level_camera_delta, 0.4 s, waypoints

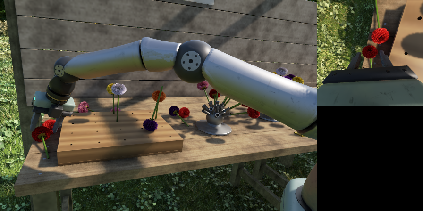R -350 306 627, -44 89 10, 75 30 59, 56. Base. Camera 349, 2 30 95, 100 -8 0

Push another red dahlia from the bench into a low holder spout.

R490522503500500500500 B500500500
